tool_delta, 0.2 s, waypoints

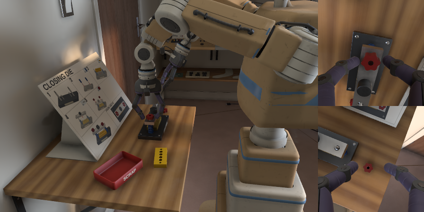R 5 386 1042, -49 87 -8, -15 0 99, 40, tips 0 -28 146, 0 28 146. L -51 433 838, 0 100 0, -100 0 -5, 36, tips 0 26 146, 0 -26 147. Base. Camera 1301, -2 43 90, 100 4 0

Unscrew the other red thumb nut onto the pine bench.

R500500500499500500499t500500500i500501500 L501500500500500558501t500500500i500500500 B501500500
